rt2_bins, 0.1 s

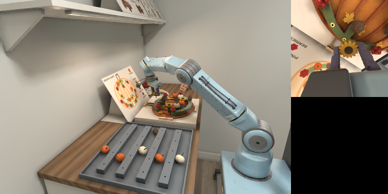R 605 -293 986, -16 -17 -97, -77 64 1, 41. Base. Camera 291 802 1363, 30 -89 -34, -95 -31 -4

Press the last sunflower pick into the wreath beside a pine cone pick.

0 129 126 125 128 128 127 142 128 128 128
